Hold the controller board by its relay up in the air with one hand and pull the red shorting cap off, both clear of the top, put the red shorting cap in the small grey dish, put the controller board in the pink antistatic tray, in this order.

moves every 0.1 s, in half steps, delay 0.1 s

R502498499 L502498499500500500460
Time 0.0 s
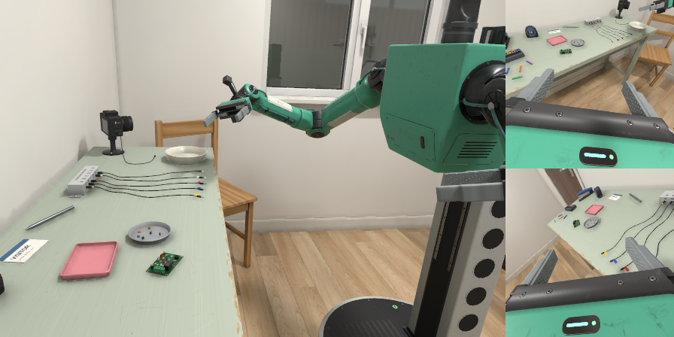C518 R481550526464526411414527543110e578567618 L575541372419530551556511582110e661601380

L490502501500500500460
L472506506500502500460
L448512514499508496460
L428518524495514493460
R503498501 L414524533492520490470e446484449
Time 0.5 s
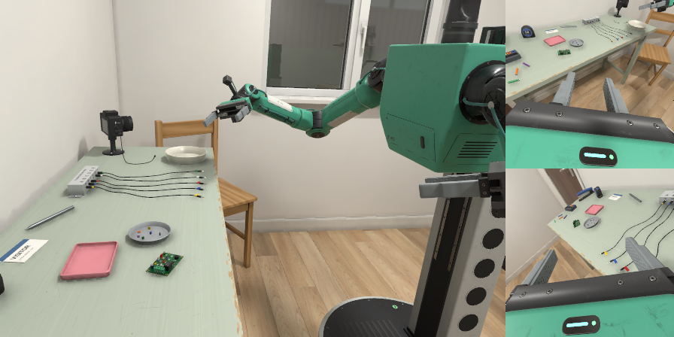C518 R481550526464526411414527543110e578567618 L567543374422532554560511580035e658600377

R503498501 L410526539492526488500
L407526544491532486500
L409528541488534485500
L409528537487534488500e409460435
L412528532485534488500e401460448
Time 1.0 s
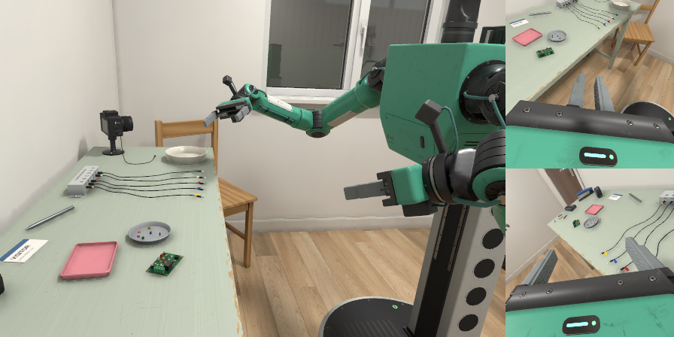C518 R481550526464526411414527543110e578566618 L543551384443545568579508561016e642593361

L413528529485534488500e394458459
L413528525485532488500e392456471
L412530521484532491500e387458481
L412530516482534492500e387452487
L412530510482534492500e395440485
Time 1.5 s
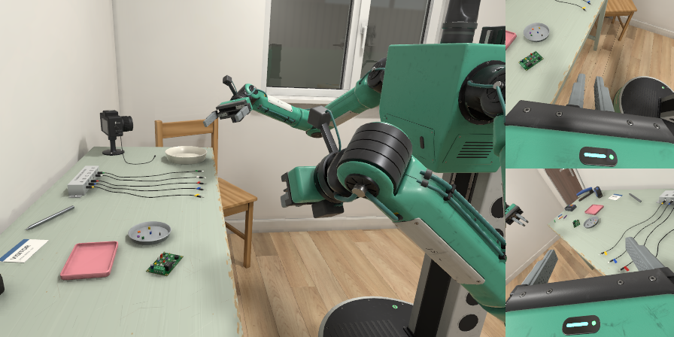C518 R481550526464526411414527543110e578566618 L520559390470559575594506534016e615583351

L411530506481534494500e395432491
L411532502482534496500e395430497
L409532501482534496500e394424506
L407536495480532497500e390424520
L404538494480532499500e388420536
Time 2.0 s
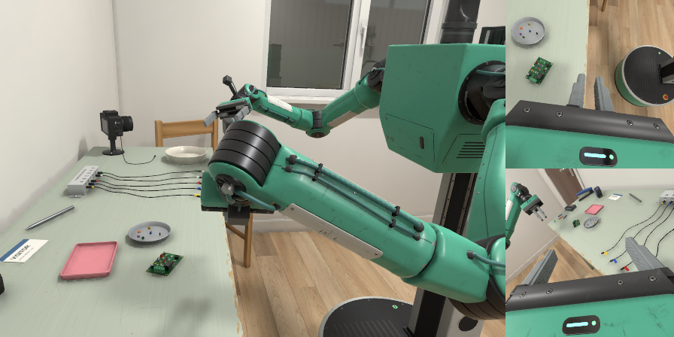C518 R481550526464526411414527543110e578566618 L496568390496572569600502503016e587566350

L402540493481532500500e385420552
L403540490481532500500e384418573
L412546498482526502500
L426550512486520503500
L450550520492512503500
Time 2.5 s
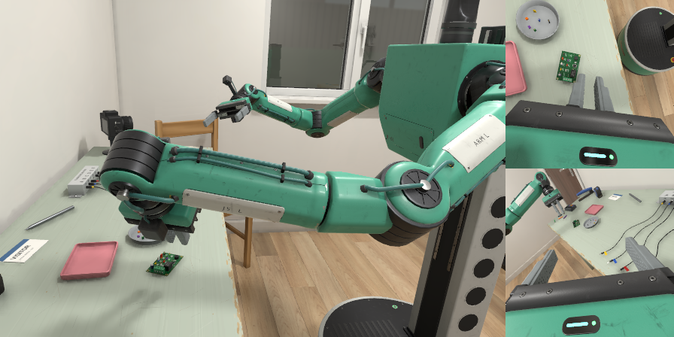C518 R481550526464526411414527543110e578566618 L472580388513581557597500477016e559546364

L478540523
L497526516
hold
hold
hold
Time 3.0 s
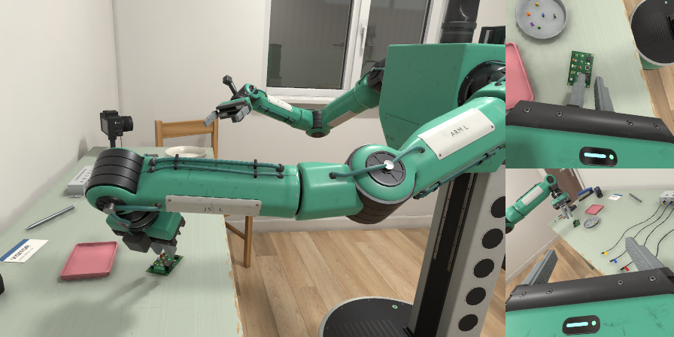C518 R482550526464526411414527543110e578566618 L467588392515583554596500474016e552543375

hold
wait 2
L506496500
L508496499
hold
hold
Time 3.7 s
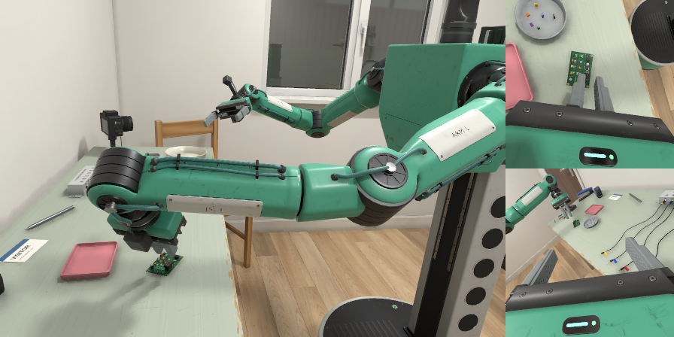C518 R481550526464526411414527543110e578566618 L468587392515583554596500474016e552544374

hold
L501514510500498500500
L502530518
L502538518500498500500
L502534512
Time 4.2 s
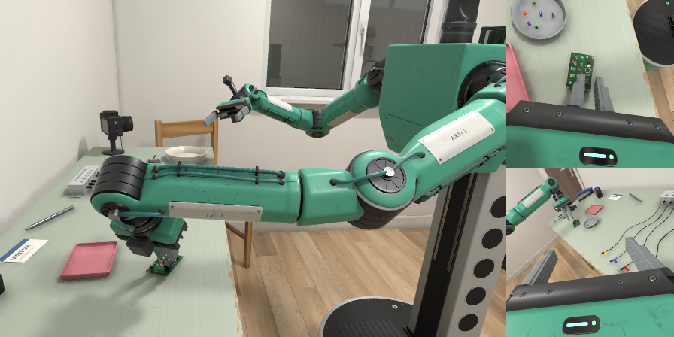C518 R481550526464526411414527543110e578566618 L468592394514583554597500475016e552545375

L502526506
L503518501
hold
hold
L504500501500500500484
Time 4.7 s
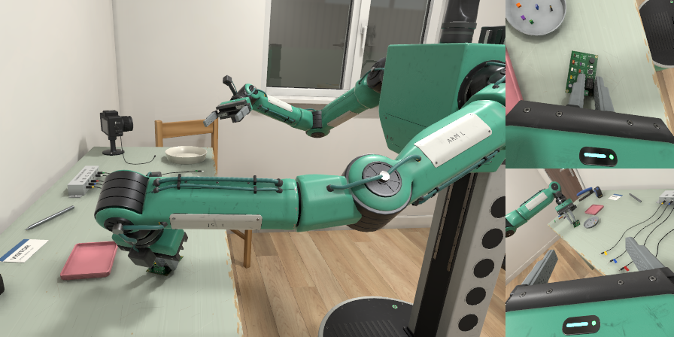C518 R481550526464526411414527543110e578566618 L467597395514583554597500475016e552548377

hold
hold
hold
R501498496500500500460 L504498499
R499498479503498501460 L504484499
R496496459504496501460 L503466501
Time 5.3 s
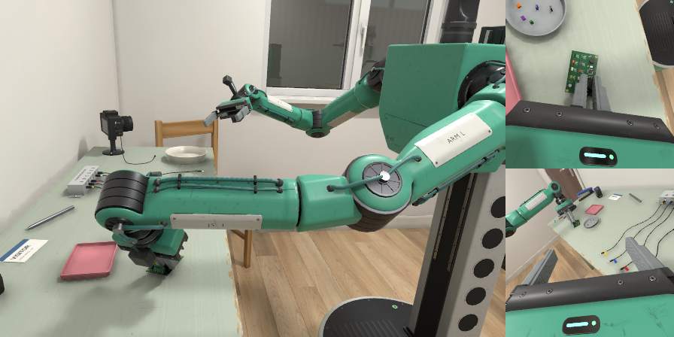C518 R481550526464526411414527543109e578566618 L467597395514583554597500475009e552548377

R493496432509492501460 L503440509499496504500
R490498412516486503460 L506426523501492510500
R491498397523480505460 L512424547503490514500e531518463
R489498393525478506500 L519432572506490517500e532526470
R488502394526478508500 L522448592507488519500
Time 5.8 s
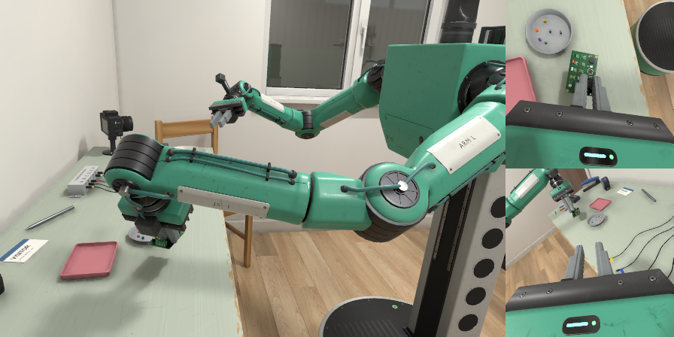C518 R479550508472535411409521536008e563566608 L468583401506583555598506480009e557549370

R486506397526476508500 L526464601507486519500
R484508395527476510500 L527474605505486520500
R482510396527476510500 L526476603503486520500
R481516400526476512500 L524476598504488518500
R481522405526476512500 L523476587504490516500
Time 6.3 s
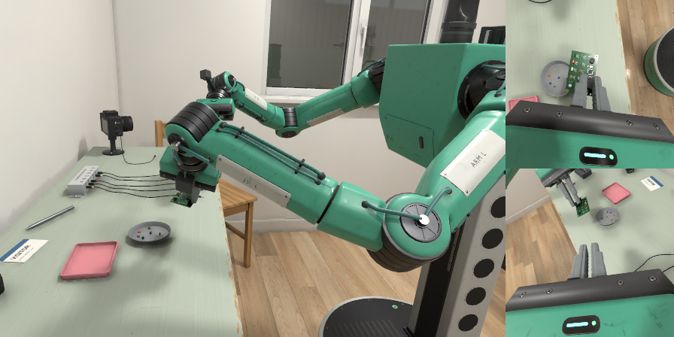C518 R474552480488554417402507519006e541560586 L474574426486581557597523491009e565560368

R482528413521480512500 L520482567501494510500
R485532423516484509500 L515488548
R490532442508492506500 L509494524501500502500
R495524463503498503500 L503496509
R501514485
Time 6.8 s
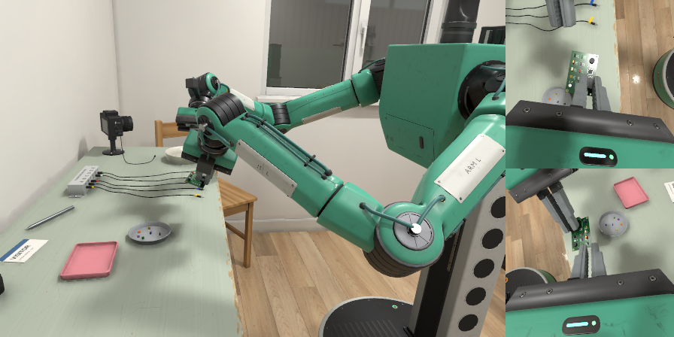C518 R469560459496567426400497503006e530554566 L477570442477579557595530496009e565564371

R502502495
hold
L502498499
hold
hold
R505496502
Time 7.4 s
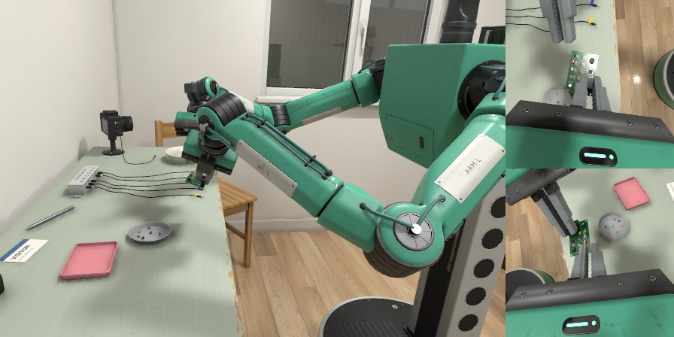C518 R469562456495567426400497503006e530555564 L477570442477579557595531496009e565564371

hold
hold
hold
R507502483498502501504
R511508466
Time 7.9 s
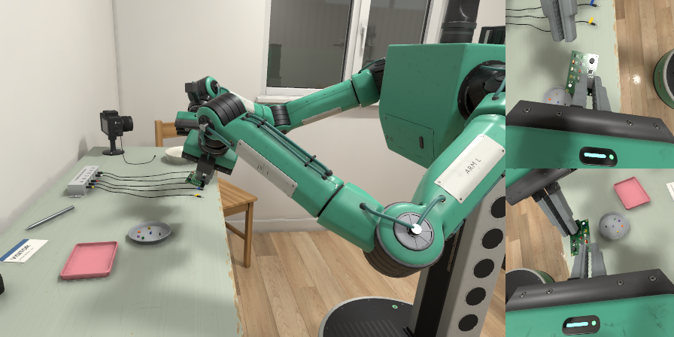C518 R469562457495567426400497504006e530555564 L477570442477579557595531496009e565564371

R512512462499502503500
R508514469499502503500
R504514482498502501500
R500512494
hold
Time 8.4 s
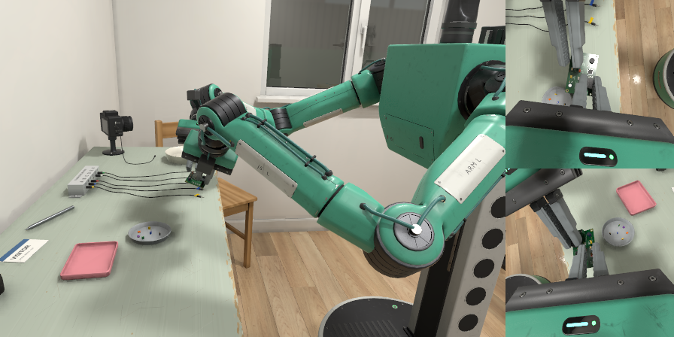C518 R471565449493566425400496505010e530557560 L477570442477579557595531496009e565564371

R503500501
R503498501501500502497
hold
R503498501500500500497
hold
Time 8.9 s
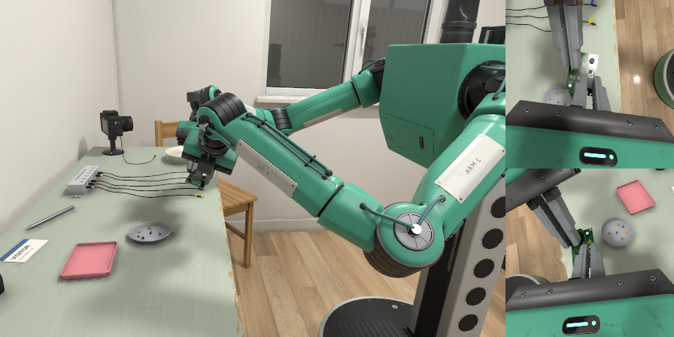C518 R471566449493566425400495506003e530558560 L477570442477579557595531496009e565564371

R503498501499500503500
R503498501499500515500e505510502
R503498501502500529500
R504498501503500537500 L503498501501498502500
R504498501502500535500
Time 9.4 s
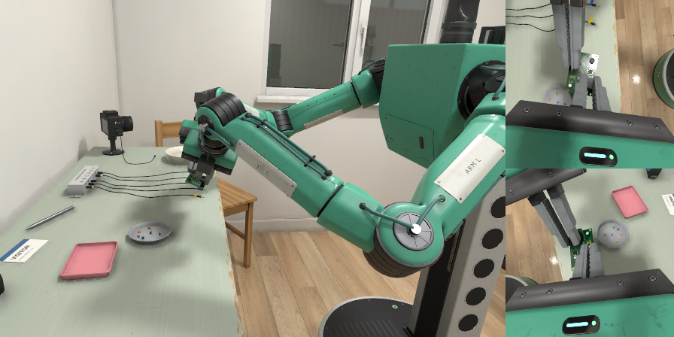C518 R471566449483565425402481506002e531559561 L477570442477579557595531496009e565564371

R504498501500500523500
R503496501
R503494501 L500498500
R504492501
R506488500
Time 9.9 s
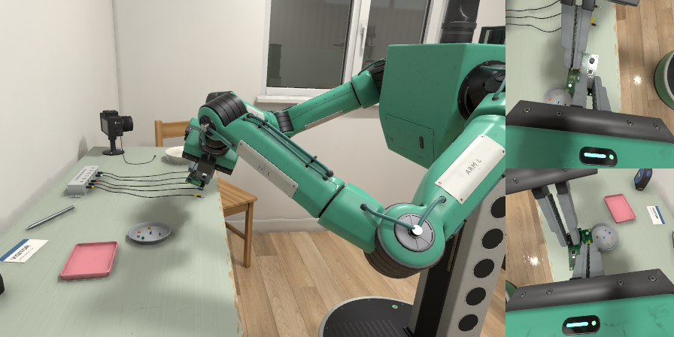C518 R471566449474562426405468506002e533560565 L477570442476579557595531497009e565565371

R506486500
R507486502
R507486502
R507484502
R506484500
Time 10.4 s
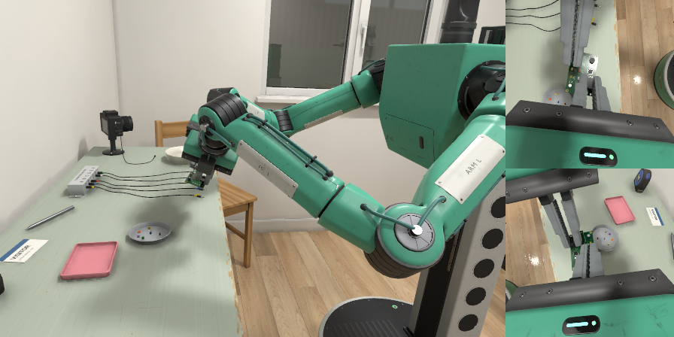C518 R472563449475562426405468506002e532560565 L477570442476579557595531497009e565564371

R506486500
R504490501
hold
hold
hold
R505488507 L496500484499496498500
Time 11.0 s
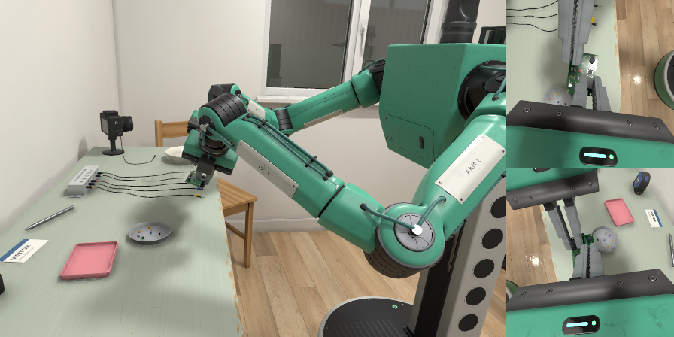C518 R473561449475562426405468506002e532559565 L477570442476579557595531497009e565564371

R503480509 L488500466501492497500
R487490498501502497500 L481500454503482497500
R469512477502504493500 L478502451503472497500e510496481
R456530460500508487500 L474504446502466495500
R454538455498512484500 L475504441504464494500
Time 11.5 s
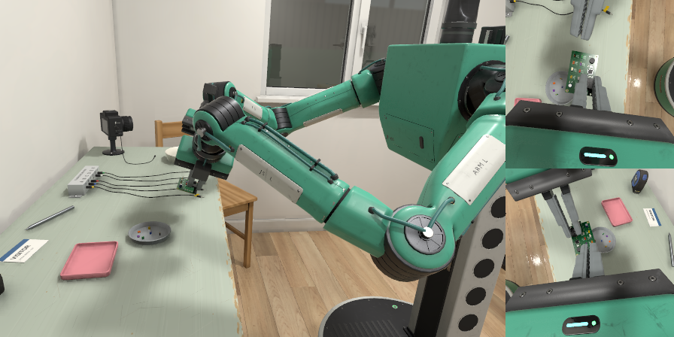C518 R469561447476563426404471507002e530557563 L473571432470579554595528512009e567564368

R456542454498514482500 L477502440505464496500
R458546453500514481500 L476502439505464496500
R460550453498514482500 L475502437505464496500
R462552454498512484500 L475502437505464496500
R469556456498512484500 L477504436506464498500
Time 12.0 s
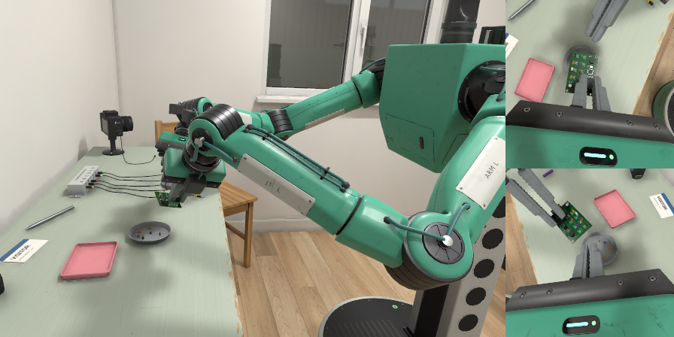C518 R457573434478566428402488519002e528556545 L466572416457578546587523543009e571564363

R474556458498512484500 L479502435506464498500
R483554464497510486500 L482502437506466498500
R488548472497508492500 L484502442506470498500e507494489
R494536483 L485502452504480499500
R499524492500502500500 L489498464502488499500
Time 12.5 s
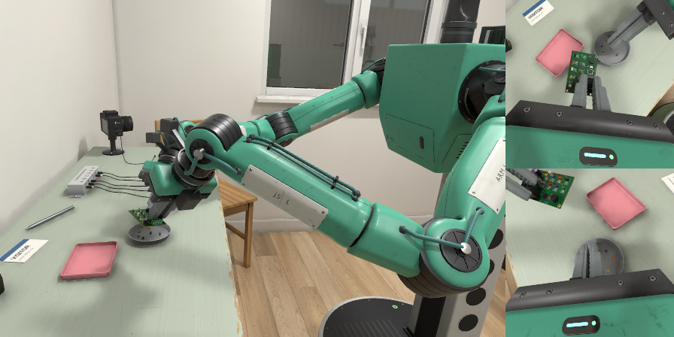C518 R451587425480567428404500526002e529556529 L461573399447577536571518568009e574564360

R501510497 L495498480
hold
R503498501
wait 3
L499496504
hold
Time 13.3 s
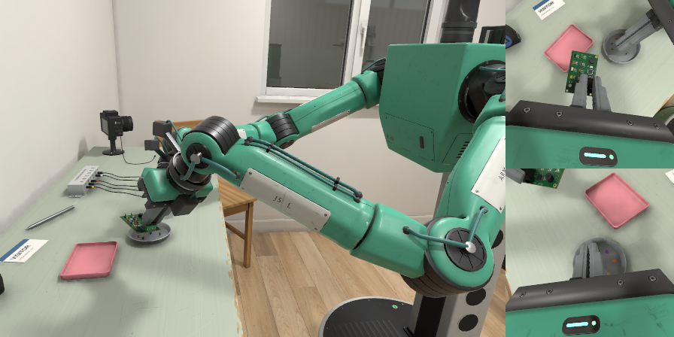C518 R450590424480567429404500527002e530557527 L459574395446577535569517570009e575563359

hold
L501498504
hold
hold
R499510503
R497524503
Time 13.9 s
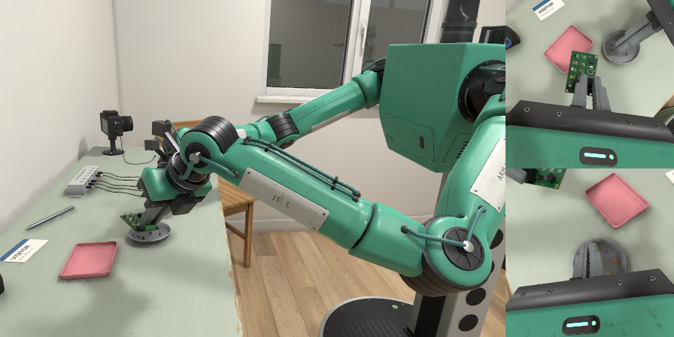C518 R450590424480567429404500527002e530557527 L459573395446577535569517570009e574563359

R498526505
R499518504
R501508504
R503502503500500500506
hold
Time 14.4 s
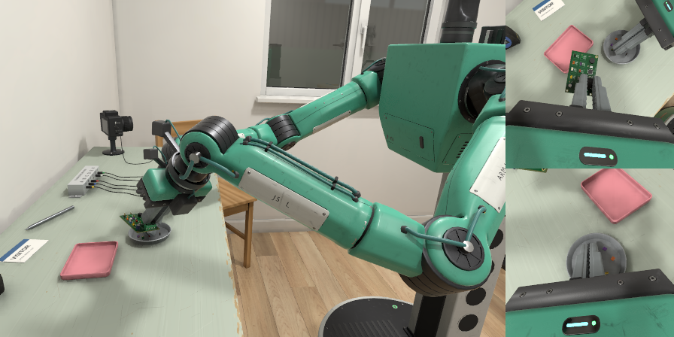C518 R450595424480567429404500527002e531558525 L459573395446577535569517570009e574563359

hold
hold
R501496504 L499498503
R501486504 L487498507500494500500
R503474508 L472496512501488497500
R504462524 L462496513501478496500
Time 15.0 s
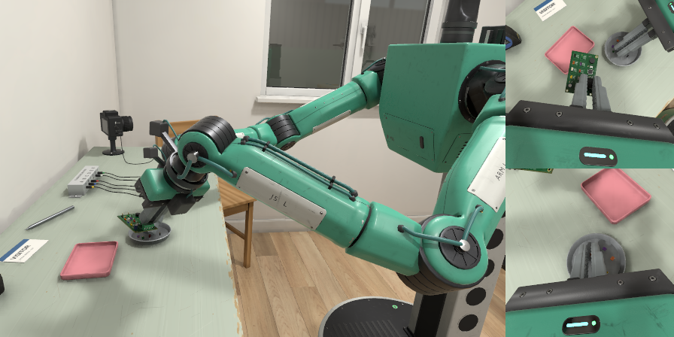C518 R450594424480567429404500527006e530558526 L457574396445577533567517572009e573563360

R507454542e495504540 L456496514502470495500
R510448562 L455500512502464495500
R512448576500500500534 L455500512503462497500
R510452588 L459502510503462497500
R513456589 L460502512505462496500e462506567
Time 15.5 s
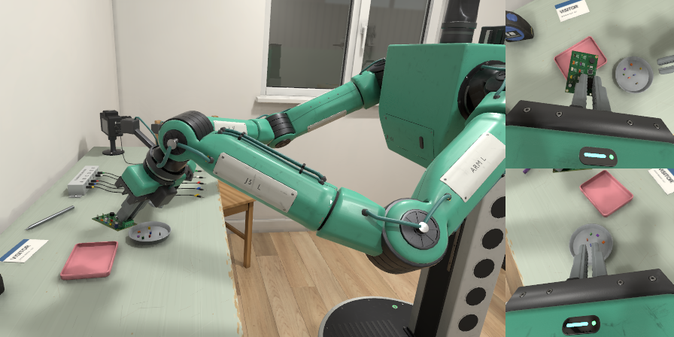C518 R451582438479567429404499527019e529558540 L445574398442579520545511588009e564561369

R513462584 L461502510505460496500e458530608
R512468574 L464508511505460496500e458540645
R508478559 L467514510505460496500e463530658
R506482540 L472520510505460496500e466512659
R505492520 L478524510505460496500e471496655
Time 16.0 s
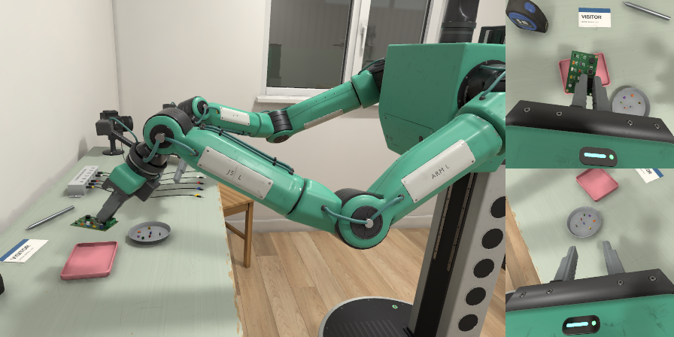C518 R454575457480567429404499527040e530559558 L435576401441580504513505599009e555567396

L480528509505460496500e474476652
L486534507506462498500e478460642
L494542508503468497500e484454622
L500544506501480497500e491466575
L501540504e497486529
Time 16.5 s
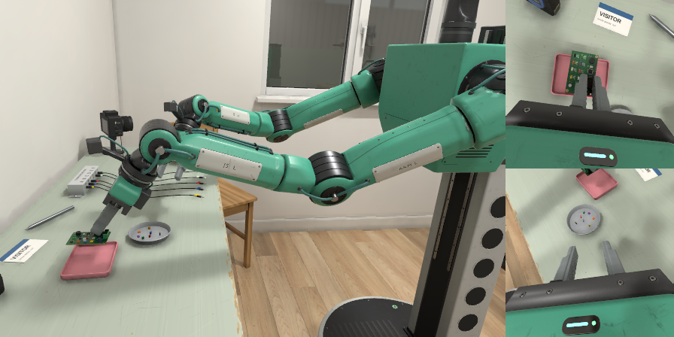C518 R454574458480567429404500527040e531559560 L430585403444582491482499598009e549562433

L502524499
L503508497500498500500
hold
R503496501
hold
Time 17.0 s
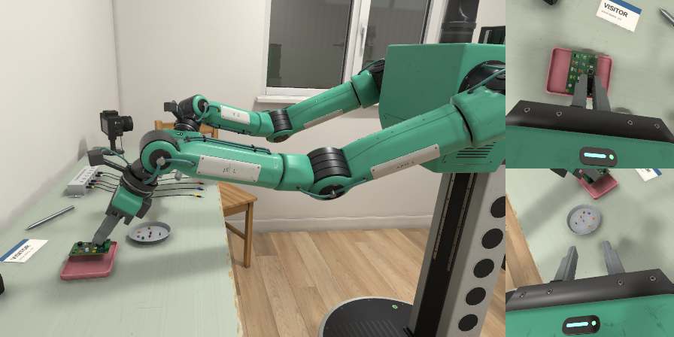C518 R454574458480567429404500527040e531559560 L430590403444582489480499598009e550561438

hold
hold
L504496494
hold
L503498497
hold
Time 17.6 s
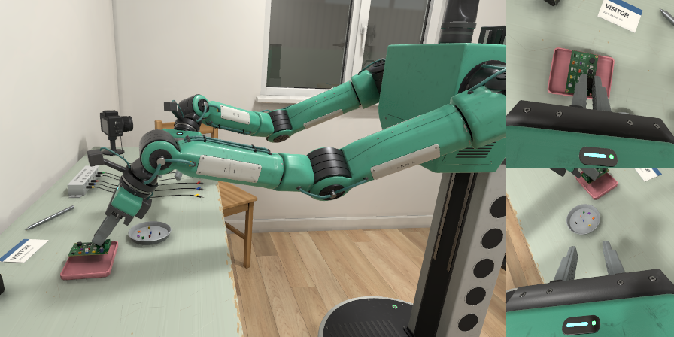C518 R454574458480567429404500527040e531559560 L430590403444582489480499598009e550561437

hold
L502508499
L502520499499500503500
L502524499
L503518501
L502512499
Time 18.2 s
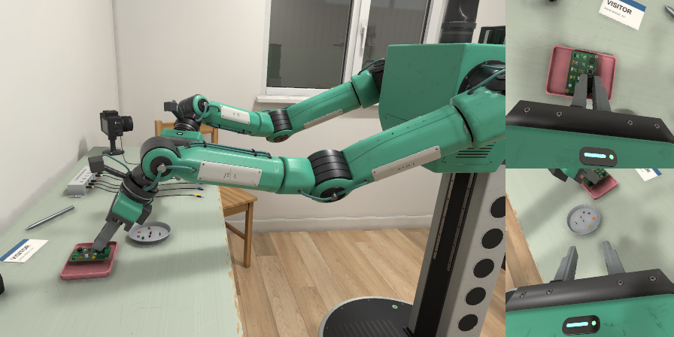C518 R454574458480567429404500527040e531559560 L430593403443582489480500598009e550562437

L504510499
L504504499
L503500501500500500510
L503498501500500500504
L502496499
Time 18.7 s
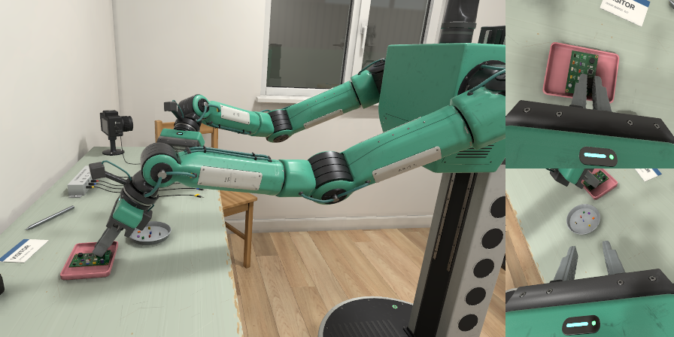C518 R454574458480567429404500527040e531559560 L430596403443582489480500598019e551563437

L504488499
L506476498
L513462500
L522452501
L539442501e512518504
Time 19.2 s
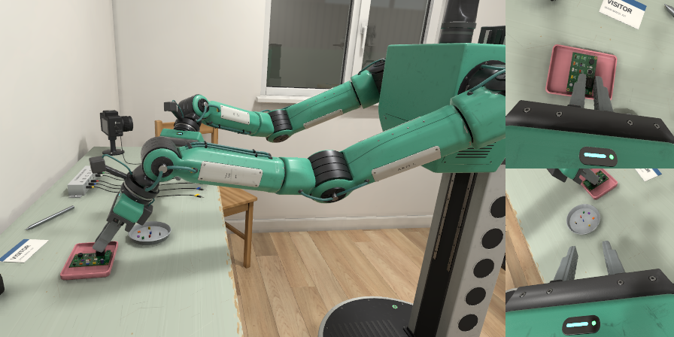C518 R454574458480567429404500527040e531559560 L431592403443582489480500598013e551562438

L554436502500500500527e519536489
L562440501e524542483
L559450504e521532493
L547466502e515522495
L535478502e508514493
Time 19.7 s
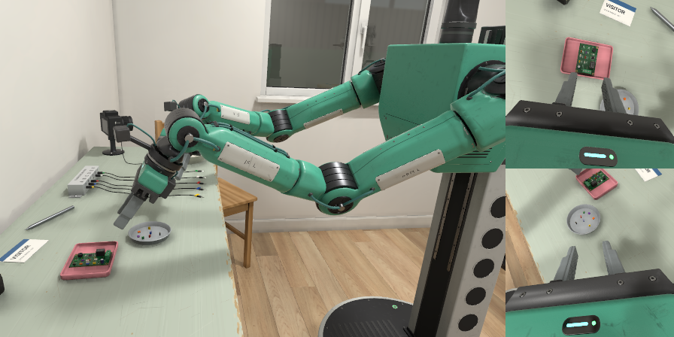C518 R454574458480567429404500527040e531559560 L443577404443581488480500598040e556570439

L519490500
hold
L502496499
hold
hold
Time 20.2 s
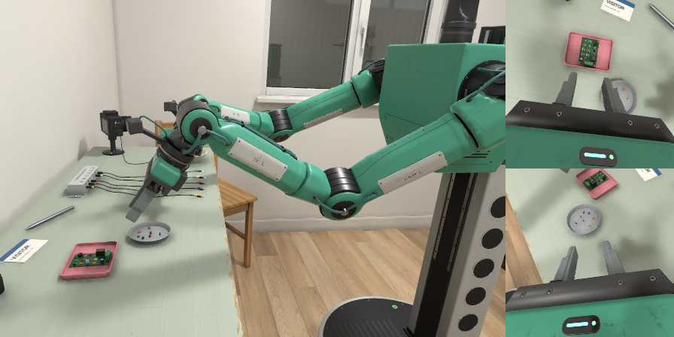C518 R454574458480567429404500527040e531559560 L448575404443582489480500598040e558573438

hold
hold
L501498502
hold
hold
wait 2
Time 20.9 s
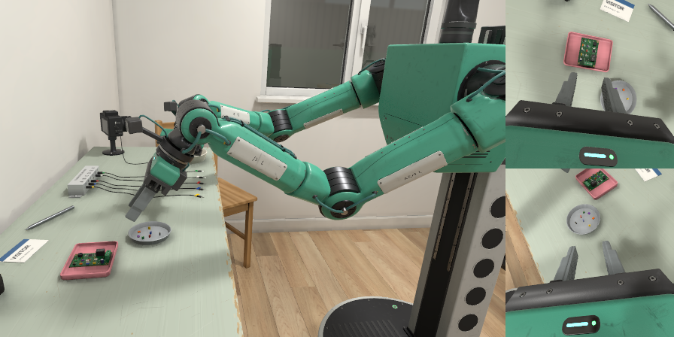C518 R454574458480567429404500527040e531559560 L448575404443582489480500598040e558572438

hold
hold
hold
hold
hold
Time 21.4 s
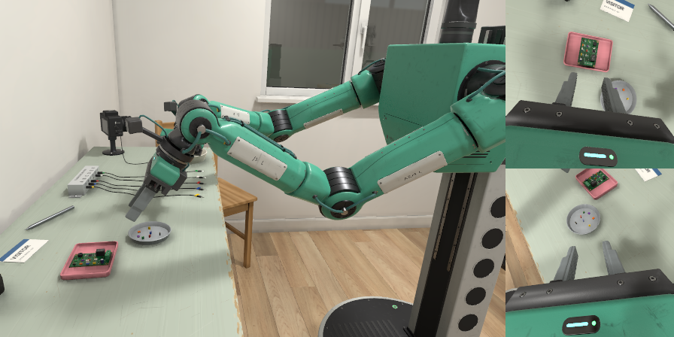C518 R454574458480567429404500527040e531559560 L448575404443582489480500598040e558572438

done
